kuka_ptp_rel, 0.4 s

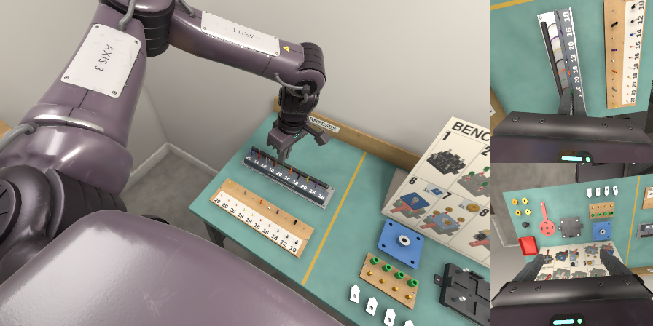R joints -25 140 23 98 -70 42 127, 482 -353 322, 0 0 -100, 0 100 0, 110. L joints 105 34 -121 93 -67 11 -136, 512 183 106, -1 0 -100, -97 25 1, 4. Torso joints 821. Base. Head 35 54. Camera 116 41 641, 47 33 -81, 57 -82 0

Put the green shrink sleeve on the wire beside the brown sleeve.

L: PTP_REL {A1 -1.33, A2 -0.53, A3 -0.33, A4 -0.75, A5 1.02, A6 -0.77, A7 -0.04}
L: GRIP(0.4)
